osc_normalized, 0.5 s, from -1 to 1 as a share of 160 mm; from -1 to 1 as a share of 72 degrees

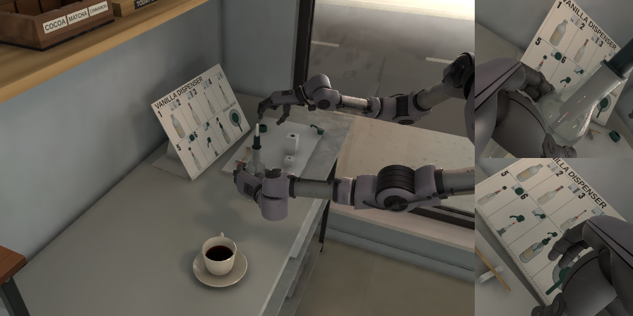R 584 -520 905, 40 -11 -91, 92 -2 40, 59, tips 15 9 124, 24 84 125, 5 83 125, -11 40 66, -27 38 60. L 647 -201 895, -27 -93 -26, -96 28 0, 57, tips 15 -11 124, 24 -82 125, 5 -84 125, -14 -84 122, -34 -78 109. Base. Camera 694 895 1694, 1 -82 -57, -100 -1 0

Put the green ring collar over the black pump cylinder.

[0.004, -0.333, -0.167, 0.211, 0.105, -0.133, -0.23, 0.000, 0.000, 0.000, 0.000, 0.000, 0.000, 0.000, 0.000, 0.000, 0.000, 0.000, 0.000, 0.000, 0.000, 0.000, 0.000, 0.000, 0.000, 0.000, 0.000, 0.000, 0.12, 0.000, 0.000, 0.000, 0.000, 0.000, 0.000, 0.000, 0.000, 0.000, 0.000, 0.000, 0.000, 0.000, 0.000, 0.000, 0.000, 0.000, 0.000]
